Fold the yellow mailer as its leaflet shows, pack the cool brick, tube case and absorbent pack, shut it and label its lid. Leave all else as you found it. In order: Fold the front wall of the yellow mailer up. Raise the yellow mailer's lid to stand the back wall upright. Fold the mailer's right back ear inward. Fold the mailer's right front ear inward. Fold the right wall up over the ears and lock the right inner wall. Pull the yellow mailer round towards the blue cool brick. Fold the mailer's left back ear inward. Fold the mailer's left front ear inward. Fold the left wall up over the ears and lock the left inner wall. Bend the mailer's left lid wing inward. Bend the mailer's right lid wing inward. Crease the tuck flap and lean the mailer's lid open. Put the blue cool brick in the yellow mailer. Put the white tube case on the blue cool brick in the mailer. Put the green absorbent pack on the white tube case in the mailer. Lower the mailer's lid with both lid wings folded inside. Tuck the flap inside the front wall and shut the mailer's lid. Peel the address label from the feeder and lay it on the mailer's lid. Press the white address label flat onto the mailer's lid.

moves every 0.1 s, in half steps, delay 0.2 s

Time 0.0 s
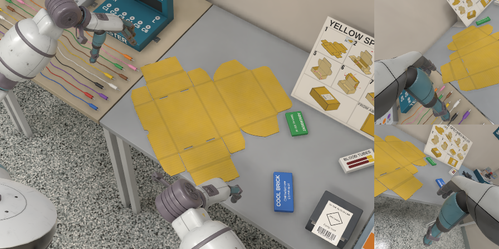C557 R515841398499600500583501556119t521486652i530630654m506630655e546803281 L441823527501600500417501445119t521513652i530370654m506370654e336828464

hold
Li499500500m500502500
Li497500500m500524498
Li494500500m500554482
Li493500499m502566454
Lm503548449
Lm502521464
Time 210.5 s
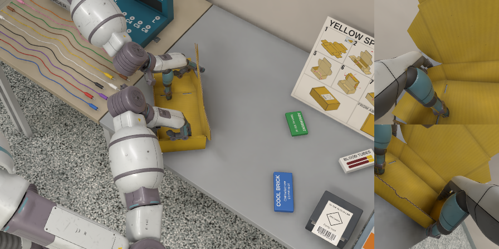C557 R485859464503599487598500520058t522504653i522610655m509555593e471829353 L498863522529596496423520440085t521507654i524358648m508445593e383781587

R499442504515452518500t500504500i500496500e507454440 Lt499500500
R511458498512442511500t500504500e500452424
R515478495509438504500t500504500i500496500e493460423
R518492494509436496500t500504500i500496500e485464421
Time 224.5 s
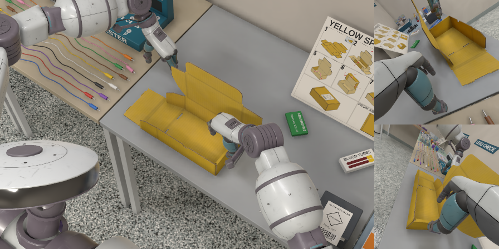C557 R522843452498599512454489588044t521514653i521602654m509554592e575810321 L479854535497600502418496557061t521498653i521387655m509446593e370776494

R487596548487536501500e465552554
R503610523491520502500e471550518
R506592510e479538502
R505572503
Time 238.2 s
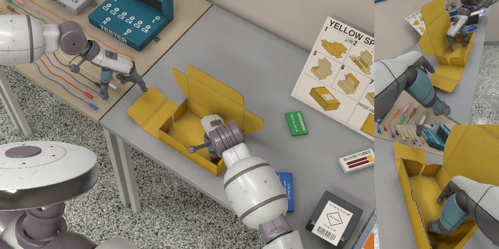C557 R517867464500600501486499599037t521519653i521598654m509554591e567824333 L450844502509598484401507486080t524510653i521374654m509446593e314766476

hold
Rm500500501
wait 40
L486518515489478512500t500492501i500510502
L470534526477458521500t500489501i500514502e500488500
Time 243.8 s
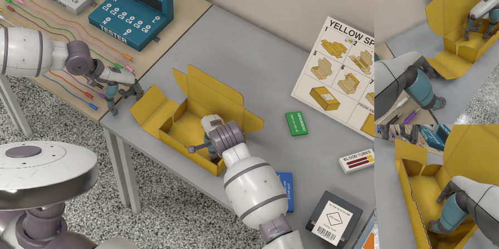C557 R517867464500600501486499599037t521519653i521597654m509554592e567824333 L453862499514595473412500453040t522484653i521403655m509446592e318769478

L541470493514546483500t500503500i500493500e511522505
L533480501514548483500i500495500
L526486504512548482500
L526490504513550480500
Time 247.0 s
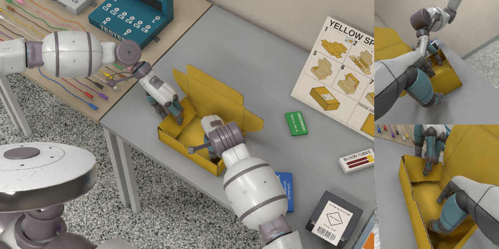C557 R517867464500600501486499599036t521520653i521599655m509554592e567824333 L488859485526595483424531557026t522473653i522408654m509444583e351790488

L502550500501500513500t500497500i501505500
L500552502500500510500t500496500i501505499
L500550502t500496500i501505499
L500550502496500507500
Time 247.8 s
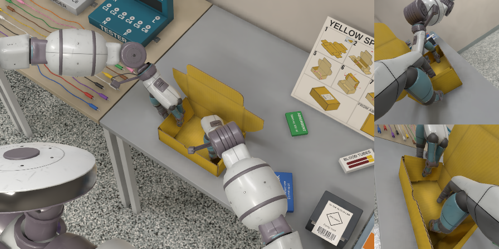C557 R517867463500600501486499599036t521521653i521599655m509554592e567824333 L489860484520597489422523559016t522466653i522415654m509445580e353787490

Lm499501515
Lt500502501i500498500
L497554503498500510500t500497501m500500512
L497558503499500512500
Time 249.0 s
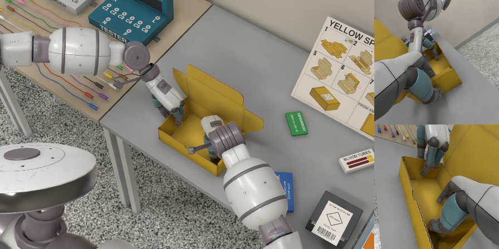C557 R517867463500600501486499599036t521521653i521600655m509554592e567824333 L489860484514599494421515560003t522457651i524425653m509442578e356784491

Lt501492498i502509497
L490546508490500500500
L490530508487500495500i501508498e487520493
L488516510
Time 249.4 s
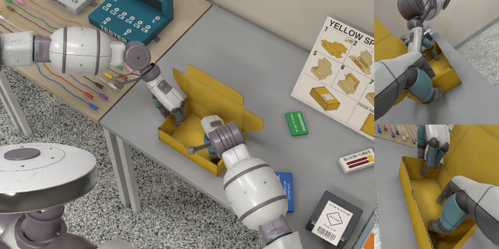C557 R517867463500600501486499599036t521521653i521600655m509554592e567824333 L489860484513599494421514560004t522458651i524425653m509442577e356784491

L488506510494498501500t501490498i502511497
L490498508497498505500
L492494508500498508500t501491498i502514496
L494494507501500506500i502516495
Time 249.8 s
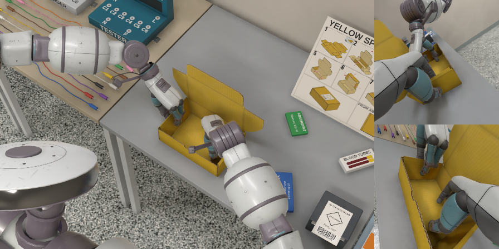C557 R517867464500600501486499599037t521519653i521598655m509554592e567823333 L488859485514599491421516559001t522455651i524422654m509444579e355784491

Lt500495499
L496500507
hold
hold
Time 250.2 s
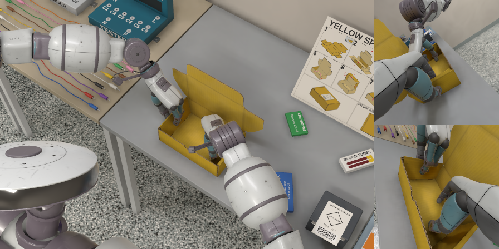C557 R517867464500600501486499599037t521519653i521598655m509554592e567823333 L488858485511599492421514559000t522453651i523422655m509444579e355782491

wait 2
L496502507497500497500
L496502509495500493500i503517495
L494502509493498492500
L494502509493498492500
L496502509493500492500
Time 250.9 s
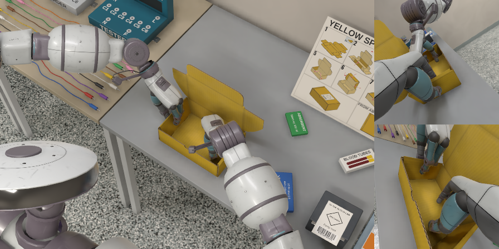C557 R517867464500600501486499599037t521519653i521598655m509554592e567823333 L488858485515598490421518559000t522454651i524422654m509444579e353784490

L496504509493500494500
L496502509497500497500
hold
hold
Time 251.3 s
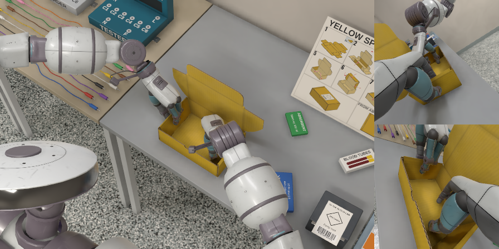C557 R517867464500600501486499599037t521519653i521598655m509554592e567823333 L488858485519597486422524558000t522454651i524422655m509444579e352787489

L498506508493500492500
L498510508489500485500e483522492
L496518507489500487500t500492498i502517495e486526491
L496526507493500492500e493520494
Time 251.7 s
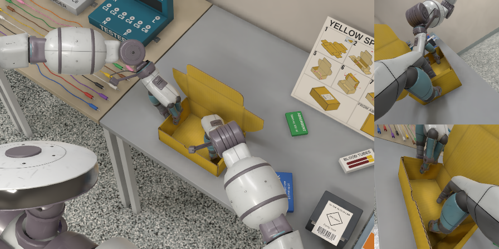C557 R517867464500600501486499599037t521519653i521598655m509554592e567823333 L488858485523596484423528558000t522454651i524423654m509444579e350789489

L499534506498500500500t501493498e501518496
L501544504e506512499
L501546504503500507500t501492497i502515495e510508500
L501550504504500511500
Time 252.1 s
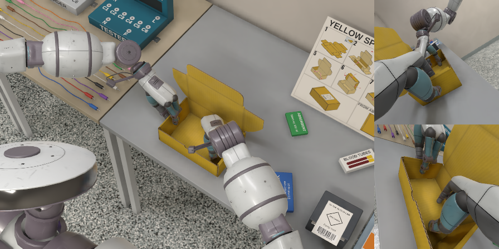C557 R517867464500600501486499599036t521520653i521598655m509554592e567823333 L488859485528594481425534557000t522453651i524425654m509444578e350791488

L502554502505500513500
L503554503505500515500
L503554503504500517500
L503556503504500517500
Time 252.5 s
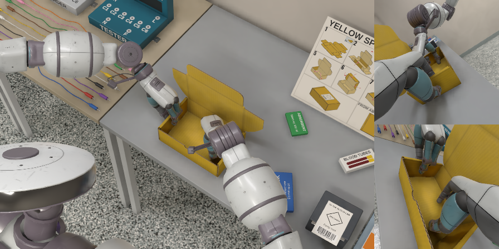C557 R517867464500600501486499599036t521520653i521599655m509554592e566823333 L488861485524596486424528558000t522452650i524428653m509443578e352789489

L502558502504500517500
L502560502503498515500
L501562504499500512500
L499562504498500510500
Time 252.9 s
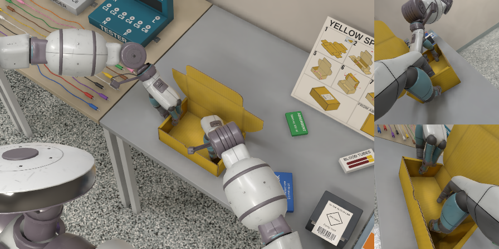C557 R517867463500600501486499599036t520521653i521599655m509554592e566823333 L488861485517598491422519559000t522453650i524428653m509444575e354785490

hold
hold
hold
R506510510
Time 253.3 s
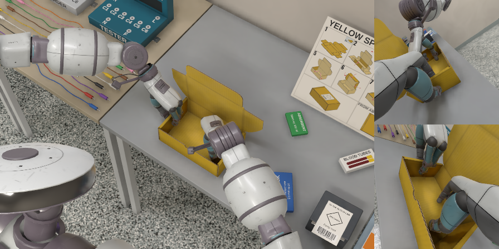C557 R517867463500600501487499599036t520521653i521600655m509554592e566823333 L488861485516598493421517559000t522453651i524429653m509444574e355785490

hold
R506510510500500500500
hold
hold
Rt500498500
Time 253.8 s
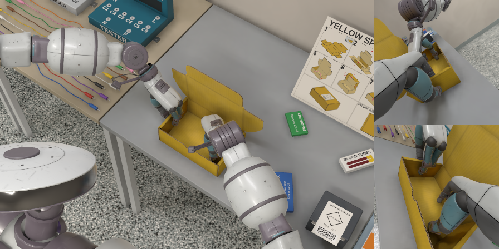C557 R517867464500600501487499599041t521516653i521601655m509554592e566824333 L488861485516598493421517559000t522453651i524429653m509444574e354785490

R505508507
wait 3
L499538506491500502500t500492498i501509497m500500503
Ri500501500 L499516506486500497500t500496499i501504499m500500502
Rt500498500i500503500m500500501 L501506506488500497500t500501500i500501500m500500501
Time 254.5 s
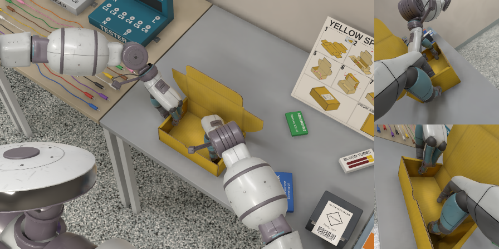C557 R517867464500600501486499599043t521514653i521601655m509554592e566824333 L488861485516598492422518559000t522454651i524429653m509444575e354785490

Rt500497500i500505500 L503494505i500499500
L502468500t500501500m500500499e500484502
R500504498t500497500i500505500 L500438500498500500500i500499500e493466505
R495492495t500497500i500505500 L495420503497500497500t500502500i499497500m500501501
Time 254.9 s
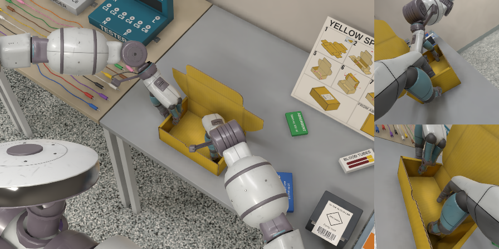C557 R518867465500600501486499599046t521512653i521602655m509554592e567823333 L489858485518598487422522559000t522456651i524427653m509444576e353786490

R489480493500496500500 L485422513493500494500t500507500i499492500m500501504
R475472509501476496500t500499500i500501500 L455448545489500495500t500514501i499488501m500502510
R459480528500456492500t500501500i500499500 L424482582487502495500t500516502i498486501m500501511e454506486
R443490543500444490500t500501500 L407506604484502497500t499515502i498486501m500501511e460510487
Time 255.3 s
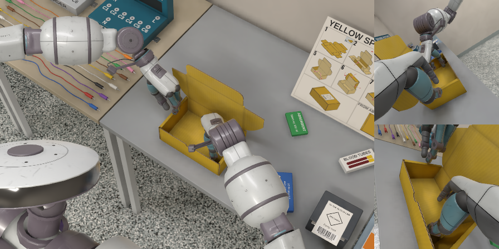C557 R517864464500600501484499599050t521510653i521607655m509554593e567823333 L487844487521597485423526558006t522460651i524422653m509445578e350781490

R441504546502444490500 L415510614486502497500t499514501i498487500m500500507e479510491
R458526532501460494500i500499500 L461508618490502498500t499513500i499487500m500500505e527514506
R480542516503478497500 L512500620494502499500t500512500i500488500e578512519
R496554501 L556496599t500511500i500489500e607508526
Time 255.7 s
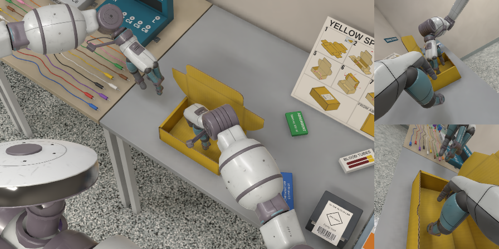C557 R506862472507600504449500586049t521511653i521606655m509554593e566819344 L470843507523594476424533556033t521479653i521404654m509446591e342782487

R502548500 L575490570e606502522
R503540497 L570488524i500497500e575498513
L553492491e538496506
R504540499 L532496487
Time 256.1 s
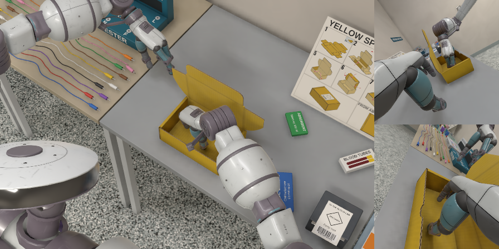C557 R504867473508600506445499583049t520511653i521605655m509554593e564821347 L482840524523594473425535556052t521492653i521392654m509446592e363784492

Ri501501500 L515502495
hold
Rt502501501i501502500
hold
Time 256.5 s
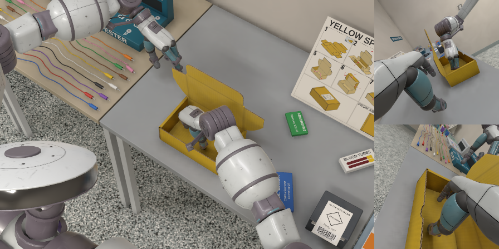C557 R504867473508600506445499583049t520510653i521604654m509554593e564821347 L485839521523594474425534556053t521492653i521392654m509446592e364783492

L496506491
R505540497498500502500t503501501 L485506468
L474506449498498500500
Rt503501500i502503501 L471504444e437492490
L479504440
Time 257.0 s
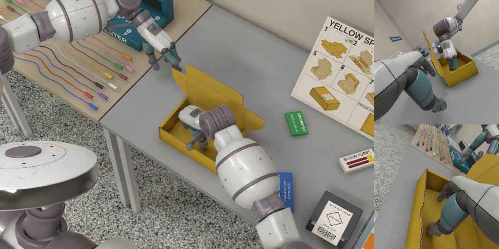C557 R504867473508600505444500583049t521511653i521604654m509554593e564821348 L483839517523594474424534556052t521492653i521392654m509446592e357784491

L494502437
L511504441
L527506451
L520506464i502495500
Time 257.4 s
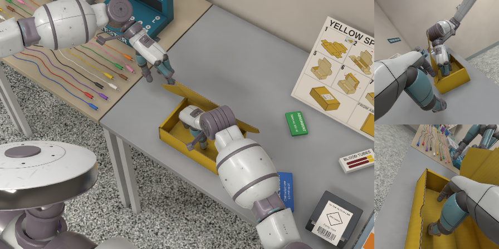C557 R504867473507600506444499583049t521511653i521605655m509554593e564821347 L480839504524594475424534555051t521492653i520395654m509446592e349783489

Rt503502501i501504501 L492508472i501490500
L466510478i501484500e467492493
Rt503506500i500506500 L458510485i502483500
Rt502504500i499503499 L470508489i502484500
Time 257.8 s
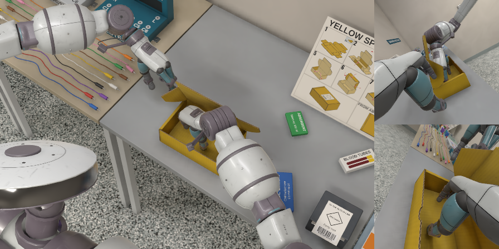C557 R504867473507600506444499583052t521507653i523603655m509554593e564821347 L480838499525594475423535554048t521492653i521401654m509446592e345782488

Rt501507500i499496499m500500499 L486506497500504502500i502489500
Rt501511500i500490500m500499496 Li501495500
Rt501511500i500491500 Li501498500
Rt501510500i500495500m500500496 Li500501500
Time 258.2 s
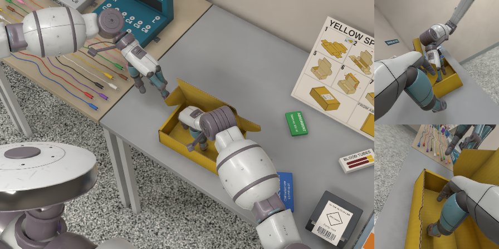C557 R504867473507600506444499583052t521507653i522604654m509554592e564821347 L474839496524594474424535555056t521492653i522385655m509446592e341782487

R508540500t501507500i500497500m500500496 Li500502500
Ri500498501m500500496 L505506505i500503500
Rt501504501i500499501m500501497 Li500503500
Rt501502501i500500501m500501500 Li499503500
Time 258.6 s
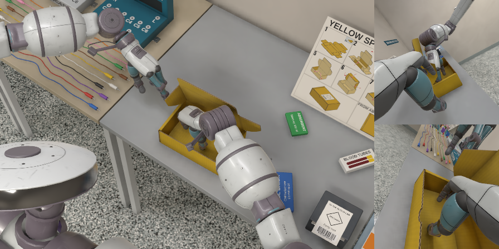C557 R503867473507600506444499583048t521510653i522603654m509554586e564821347 L474839496524594474424535555055t521492653i522387655m509446592e341782487

Rm500500502 Li499503500
Ri499501500m500500503
Rm500500503
Rt500501500m500500503
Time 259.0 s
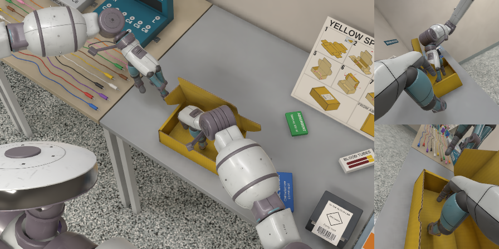C557 R504867473507600506444499583047t521511653i522603655m509554586e564821347 L474839496524594474424534555053t521492653i521392655m509446592e341782487

R508538500 L503504503i500501500
R506516499t501500500i500502500m500500502 L492504488t500499500
R502484498500500500500t501498500i500504500m500500502 L480504469t501491500i501508500m500500499
R505450489502498500500t501496500i500504500m500500503 L470504459t501482499i502517499m500500496
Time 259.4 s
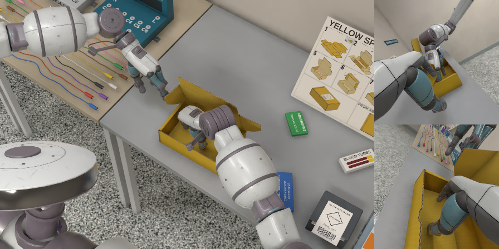C557 R503867473507600506444499583047t521511653i522603654m509554589e564821347 L474839496524594474424534555052t521492653i521393655m509446592e340782487

R507416477504496501500i499504500 L473500457502500500500t500499500i500499500m500500501
R520400455503494503500e535450465 L503500451509490504500i499494500e479480493
R531394441505492505500 L546502443517476508500e501468504
R545420434505492505500 L571502440522470511500
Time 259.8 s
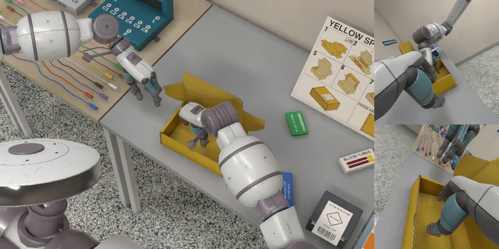C557 R505858471506600507442498582052t522509653i522607654m509554592e566818346 L470840490523594474424534556035t522480653i522404654m509446590e334781485

R554460432505490507500 L575506441522470511500i500499500
R558486433507490508500 L574504445522470511500
R570494434508486510500 L584504447520470513500e584448529
R595500433507482516500 L607506444517472514500e623446536
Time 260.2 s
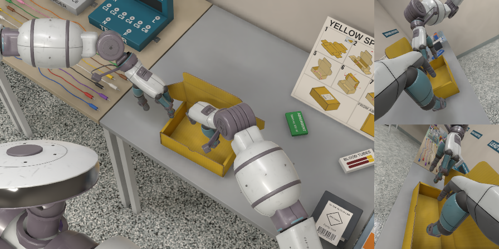C557 R514842457502599512437492577053t522508653i521608654m509554592e575809327 L482840477519598493412520543048t521489653i521395655m509446593e340773488

R625506438505476522500 L625520446513478515500e657464533
R642514450503474525500 L631544455509482516500e665490524
R649516464502472527500 L615568472507486514500
R646520471500472527500 L582598490504492511500
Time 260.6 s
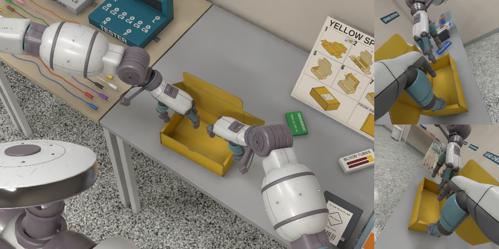C557 R533841445489598517429480567053t522508653i521608654m509554592e576807310 L502842467509599505404507528048t521489653i521395655m509446593e368765494

R637514494499476522500 L549608503503498507500
R626504534499482514500 L523596507e542548495
R601496572498490508500 L509576504e524538495
R569490593 L502560502e511530496
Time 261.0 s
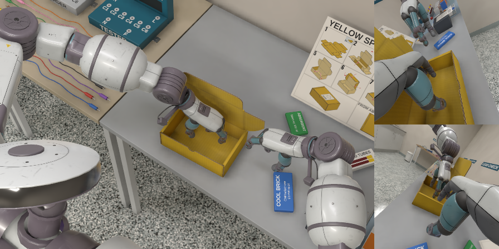C557 R561844441470594515423467554053t522508653i521608654m509554592e575810318 L518860465501600508403499524048t521489653i521395655m509446593e386774494

R529488589 L498548502
R489486567 L495548503i500497500
R472492541
R481498522 Li501497501
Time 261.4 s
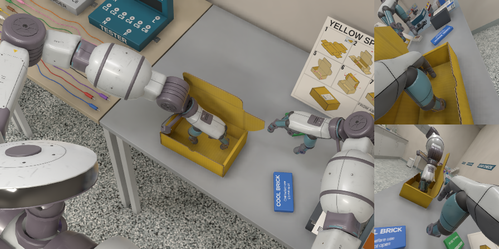C557 R572840457467593514422465552053t522508653i521608654m509554592e573808339 L519866465503600509403501524047t520489653i521397654m509446593e387776494

Lt502499501i502496501
Li502495501
hold
Li502494501
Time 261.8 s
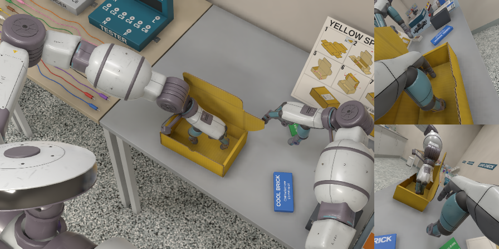C557 R568839460468594513422466552053t522508653i521608654m509554592e573808340 L519866465503600509403501524047t520490653i521397654m509446593e387776494

Lt503499500
R505506505 Li502493500
R508506508e501492504
Re501494504 Li501493500
R507504508 Li501493500
